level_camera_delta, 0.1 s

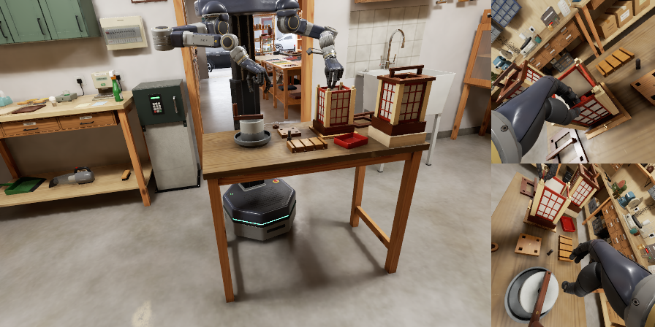R 41 241 1267, 0 100 0, 96 0 -28, 50, tips 15 14 124, 24 79 125, 6 80 126, -10 40 66, -21 40 59. L 407 281 1415, -2 100 -7, -11 7 99, 1, tips 16 -37 124, 24 -53 125, 7 -53 125, -10 -43 56, -22 -42 51. Base. Camera 1303, -3 43 90, 100 8 0

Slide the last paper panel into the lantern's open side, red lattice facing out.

R500500500t500501500i500500500m500500500r500500500l500500499 L501498500500500500503t500502500i500497500m500497500r500500500l501500500 B500500500
